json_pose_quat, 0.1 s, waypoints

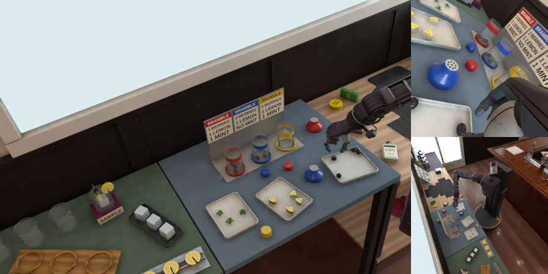R 447 -216 52, 1 0 -100, 84 54 0, 15, tips 13 20 105, 13 58 105, 5 37 62, -8 34 56, -18 33 50. Base. Camera -58 633 966, 63 -44 -64, -66 -74 -14
{"arm": {"position": [0.447, -0.216, 0.052], "rotation": [0.003, 0.479, 0.878, 0.001], "gripper": 0.015, "thumb": [0.013, 0.020, 0.105], "index": [0.013, 0.058, 0.105], "middle": [0.005, 0.037, 0.062], "ring": [-0.008, 0.034, 0.056], "little": [-0.018, 0.033, 0.050]}, "base": [0.000, 0.000, 0.000]}

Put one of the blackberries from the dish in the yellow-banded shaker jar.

{"arm": {"little": [-0.018, 0.033, 0.049]}}
